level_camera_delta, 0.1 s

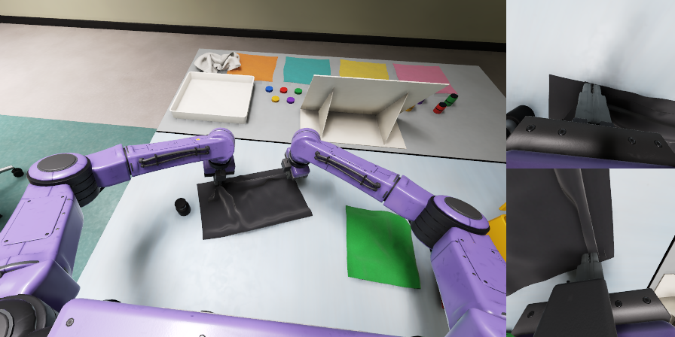R 134 662 447, -4 98 20, -22 -20 96, 2. L -123 663 425, -17 98 8, 96 15 22, 3. Base. Head 6 54. Camera 683, 0 81 58, 100 0 0

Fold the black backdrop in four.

R501504500485500497500 L499502501495500488498 B500500500
